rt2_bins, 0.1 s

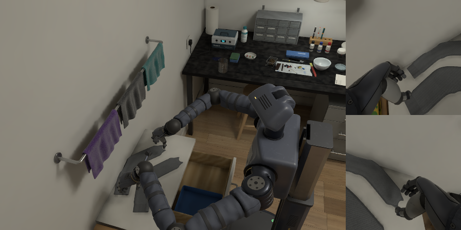R 603 -116 202, 0 0 -100, 90 -43 0, 42, tips 15 18 125, 21 75 125, 4 75 125, -12 76 121, -27 78 110. L 620 205 244, -3 -8 -100, -100 -7 4, 38, tips 15 -21 124, 21 -73 126, 4 -73 125, -12 -74 122, -28 -76 109. Base. Camera 104 915 1458, 27 -68 -68, -95 -32 -6

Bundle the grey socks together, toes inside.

0 128 128 128 128 128 128 142 128 128 128 128 128 128 128 128 128 128 128 128 128 128 128 131 127 130 131 126 127 155 128 128 128 128 128 128 128 128 128 128 128 128 128 128 128 128 128 128
